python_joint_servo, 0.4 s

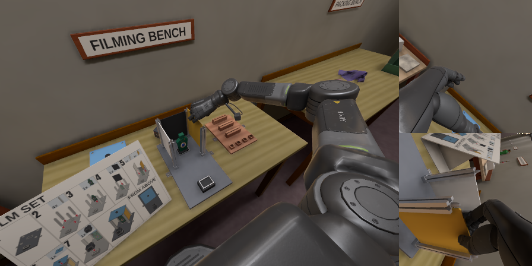R joints 82 63 -99 81 138 -42 -120, 549 -315 208, 60 9 -79, -12 99 2, 0, tips 14 40 124, 23 53 125, 6 52 126, -10 43 56, -22 42 51. L joints 23 48 29 120 64 -83 83, 455 385 494, 59 -73 -34, -74 -66 12, 96, tips 15 12 123, 21 -106 124, 4 -106 125, -13 -107 122, -28 -104 102. Torso joints 381. Base. Head -31 46. Camera 61 -42 694, 59 -36 -72, -52 -85 0
right.servo_j([1.431, 1.102, -1.723, 1.415, 2.411, -0.725, -2.093])
right.gripper.move(0.000)
right.move_thumb(0.014, 0.040, 0.124)
right.move_index(0.023, 0.053, 0.125)
right.move_middle(0.006, 0.052, 0.126)
right.move_ring(-0.010, 0.043, 0.056)
right.move_little(-0.022, 0.042, 0.051)
left.servo_j([0.402, 0.841, 0.502, 2.092, 1.121, -1.443, 1.456])
left.gripper.move(0.096)
left.move_thumb(0.015, 0.012, 0.123)
left.move_index(0.021, -0.106, 0.124)
left.move_middle(0.004, -0.106, 0.125)
left.move_ring(-0.013, -0.107, 0.122)
left.move_little(-0.028, -0.104, 0.102)
torso.move(0.381)
base.move(0.000, 0.000, 0.000)
head.move(-0.546, 0.804)

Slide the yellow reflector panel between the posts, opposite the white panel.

right.servo_j([1.376, 1.086, -1.699, 1.390, 2.424, -0.707, -2.136])
right.move_thumb(0.014, 0.058, 0.117)
right.move_index(0.021, 0.045, 0.121)
right.move_middle(0.005, 0.042, 0.121)
right.move_ring(-0.010, 0.043, 0.055)
left.servo_j([0.398, 0.838, 0.504, 2.093, 1.119, -1.441, 1.453])
torso.move(0.383)
